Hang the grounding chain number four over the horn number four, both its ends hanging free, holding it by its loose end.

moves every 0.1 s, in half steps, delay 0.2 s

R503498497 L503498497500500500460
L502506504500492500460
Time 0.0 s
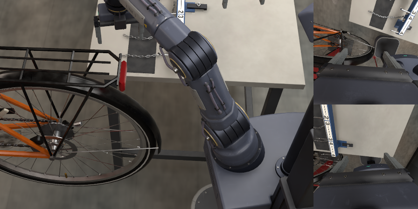C556 R574796544500600500599500516110e640743503 L480792503500600500599500516110e527736441

L502518515500480500460
L500530527500470500500
L497540536501464501500
L498546538501464501460
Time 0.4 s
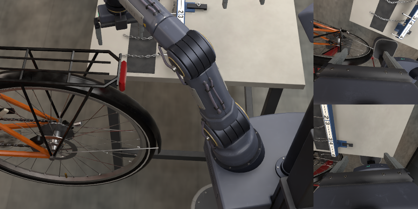C556 R574796544500600500599500516110e640743503 L479795506500600500596500526106e526737442

L499548540500462500460
L500550541500462500462
L499552543501462501500
L499552540501462501500
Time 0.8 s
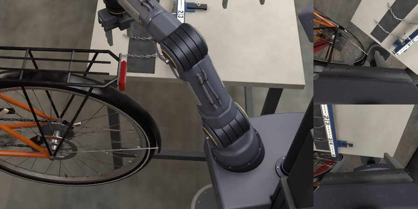C556 R574796544500600500599500516110e640743503 L478806515500600500585500553048e522738449

L498554538500462500500
L498552538500464500500
L499554540501462501500
L500554538501462501500
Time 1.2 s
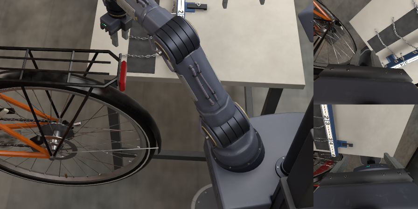C556 R574796544500600500599500516110e640743503 L477818524500600499566500575032e518741458

L499556537503462500500
L497556536503462500500
L497556533500462500500
L501554531500462500500
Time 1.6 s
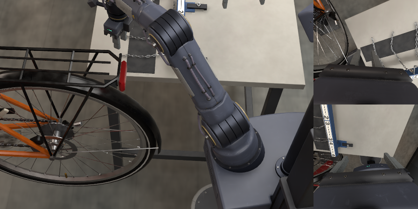C556 R574796544500600500599500516110e640743503 L476831533500600500542500591032e515746468

L500548527501462501500
L499536518501468501500
L501528511500476500500
L500516506500486500500
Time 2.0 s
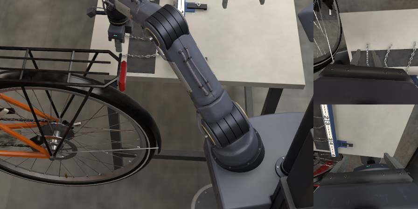C556 R574796544500600500599500516110e640743503 L476842539500600500514500599032e513751477

L501504501501494501500
hold
hold
hold
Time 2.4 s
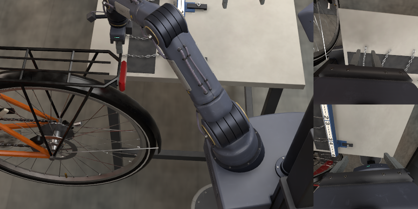C556 R574796544500600500599500516110e640743503 L475846541500600500505500600032e512753480

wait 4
L504496498
L506494497
hold
hold
L501502499
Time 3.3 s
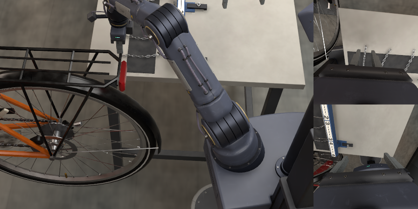C556 R574796544500600500599500516110e640743503 L476845541500600500505500600032e512752480

L501518499500502500500
L501534499500504500500
L503538497500506500500
L503536497500506500500
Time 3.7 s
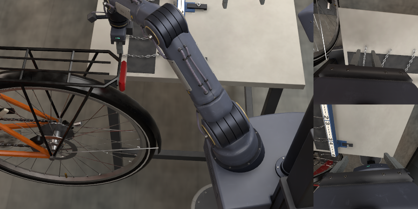C556 R574796544500600500599500516110e640743503 L476847540500600500506500600032e512753480

L501526499
L501518499500502500500
hold
hold
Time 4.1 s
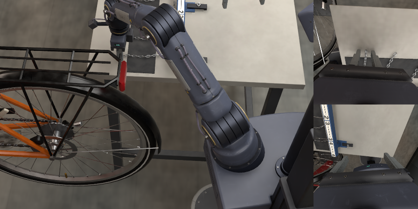C556 R574796544500600500599500516110e640743503 L476855540500600500509500600032e510755483

L501500499500500500468
hold
hold
hold
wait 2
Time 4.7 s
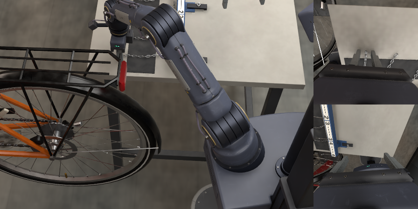C556 R574796544500600500599500516110e640743503 L476856540500600500510500599029e510756483

L503500497
hold
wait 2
L508482497500490500500
L517464494500480500500
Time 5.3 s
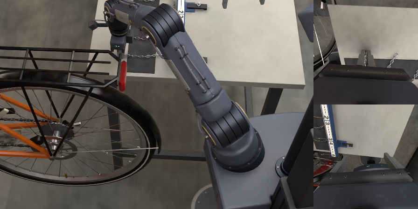C556 R574796544500600500599500516110e640743503 L476856540500600500510500599006e510756483

L528444493500474500500
L539434490499468501500
L549428488499466501500
L557428485500466500500
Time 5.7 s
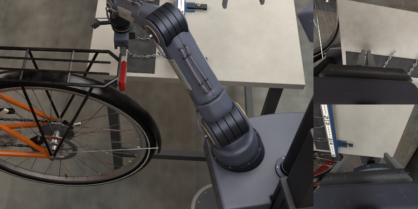C556 R574796544500600500599500516110e640743503 L479849540500600500497500600006e513752480

L567432483500464500500
L571442481499464499500
L571452484499466499500
L566460484500466500500
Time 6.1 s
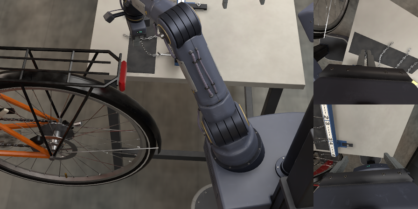C556 R574796544500600500599500516110e640743503 L491834537499600500471500596006e521743472

L555470485500470500500
L542478487499478499500
L524488495500488500500
L508496500500496500500
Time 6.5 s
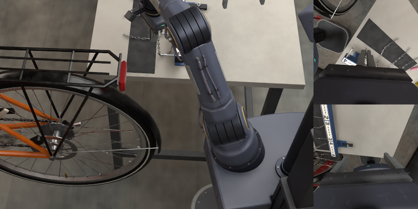C556 R574796544500600500599500516110e640743503 L505826534500600500448500585006e526739464

L501498499
hold
hold
hold
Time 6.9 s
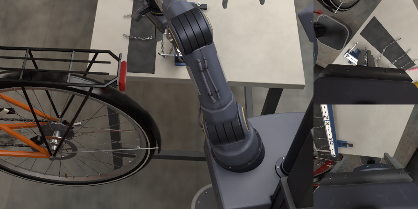C556 R574796544500600500599500516110e640743503 L507824533500600499443501582006e527738463

hold
hold
hold
L513492485500490500500
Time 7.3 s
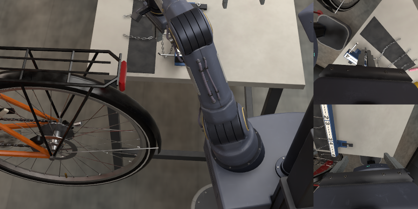C556 R574796544500600500599500516110e640743503 L507824533500600499443501582006e527738462

L524486468500482500500
L527486452501478501500
L526494442500476500500
L514508440500476500500
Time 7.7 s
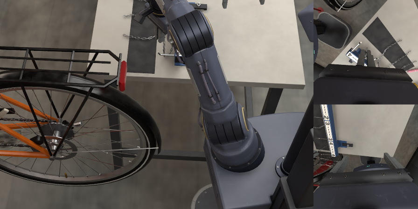C556 R574796544500600500599500516110e640743503 L510823530500600499438501578006e527737459

L504524442500476500500
L498540452500476500500
L494552465500476500500
L495558485500478500500
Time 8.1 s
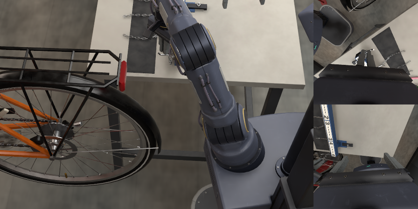C556 R574796544500600500599500516110e640743503 L513825518500600500425500566006e528736447

L497560497500478500500
L500556506500476500500
L501544511501478501500
L502534510501482501500
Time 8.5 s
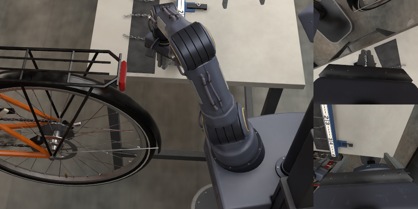C556 R574796544500600500599500516110e640743503 L512838514500600500414500551006e527736450

L502522507501488501500
L502510504500494500500
L501500501500498500500
L501498499
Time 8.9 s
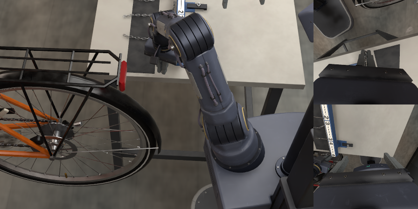C556 R574796544500600500599500516110e640743503 L511846516500600500408500539006e527737457

hold
hold
L501498499500500500518
hold
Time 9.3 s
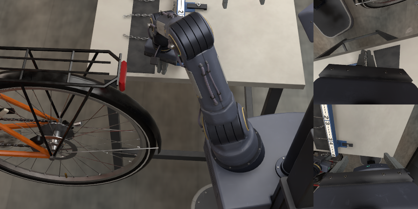C556 R574796544500600500599500516110e640743503 L511847516500600500408500538006e527737458

hold
hold
hold
hold
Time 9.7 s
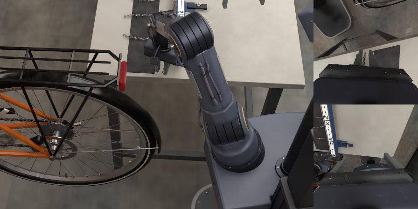C556 R574796544500600500599500516110e640743503 L511846516500600500408500538024e527737458

L503492497
L500478492
L497460486
L494438486
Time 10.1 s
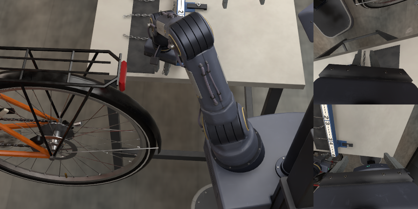C556 R574796544500600500599500516110e640743503 L511846516500600500408500538024e527737458

L497420489500500500526
L498410493
L500406497500500500500
L497404500
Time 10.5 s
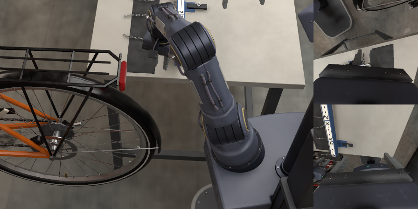C556 R574796544500600500599500516110e640743503 L510833514500600500408500538024e527736447

L497408500
L497426500
L499446499
L500474497
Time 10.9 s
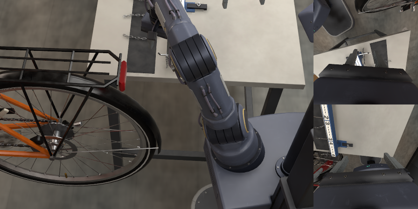C556 R574796544500600500599500516110e640743503 L509813513500600501408500538050e528736439

hold
hold
hold
hold
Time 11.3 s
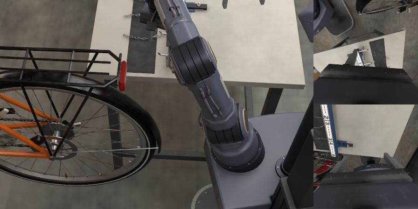C556 R574796544500600500599500516110e640743503 L509806513500600500408500538050e528736438

L501500499
hold
hold
hold
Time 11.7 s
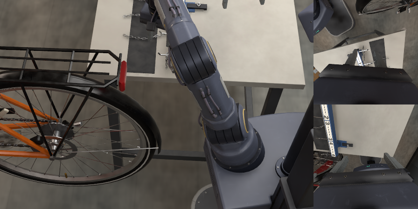C556 R574796544500600500599500516110e640743503 L509806513500600500408500538050e528736438

hold
hold
hold
hold
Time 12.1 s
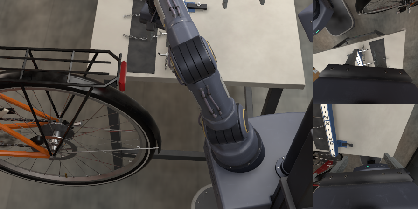C556 R574796544500600500599500516110e640743503 L508806513500600500408500538050e528736438

hold
hold
hold
hold
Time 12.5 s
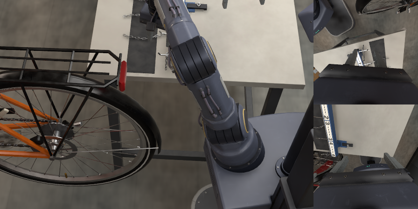C556 R574796544500600500599500516110e640743503 L508806513500600500408500538050e528736438

hold
hold
hold
hold
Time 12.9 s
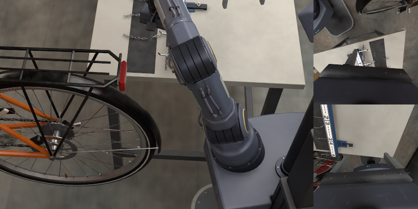C556 R574796544500600500599500516110e640743503 L508806513500600500408500538050e528736438

done
